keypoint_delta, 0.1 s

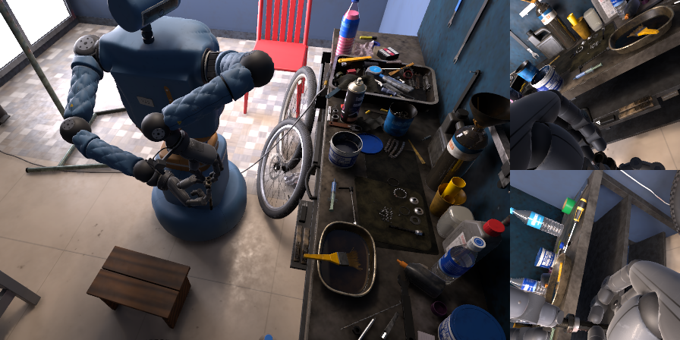R -136 791 591, 97 -3 23, 22 44 -87, 0, tips 17 36 107, 24 52 109, 6 45 63, -14 43 56. L -141 728 589, 0 100 0, -99 0 -13, 12, tips 17 -33 123, 25 -63 125, 6 -60 124, -13 -42 60. Camera 876, 0 76 65, 100 0 0

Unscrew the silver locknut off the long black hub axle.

R500500500501500500500500500t506515494i499480481m500500500r500500500 L500500500493499515506499488t500505500i501494500m500495500r500500501
